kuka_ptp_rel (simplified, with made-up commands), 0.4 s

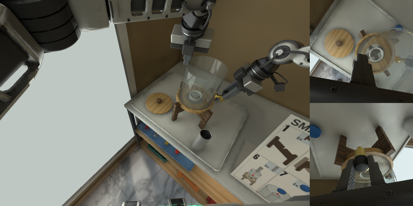R joints 100 69 -116 98 -73 57 133, 452 -315 952, 14 33 -93, -93 37 -1, 25. L joints 102 -11 -98 60 -89 75 50, 513 -140 1070, 30 -12 -95, -36 -93 0, 0. Torso joints 466. Base. Head -3 52. Camera 113 -3 1333, 62 -3 -78, -5 -100 0

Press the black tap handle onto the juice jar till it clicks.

R: PTP_REL {A1 0.50, A2 0.47, A3 0.21, A4 0.78, A5 -0.35, A6 0.48, A7 0.55}
R: GRIP(0.0)
L: PTP_REL {A1 1.56, A2 0.39, A3 1.06, A4 0.46, A5 0.78, A6 1.33, A7 -0.09}
L: GRIP(0.1)
SET_torso({t1 0.8})
